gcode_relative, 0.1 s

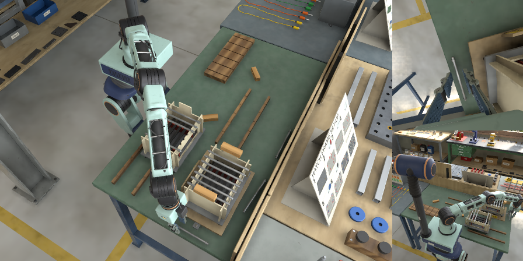R 535 -511 39, 14 0 -99, 1 100 0, 32. Base. Camera 797 -844 1231, -28 50 -82, 87 49 0

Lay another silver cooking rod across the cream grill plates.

G91 G1 X1.7 Y0.0 Z-5.2
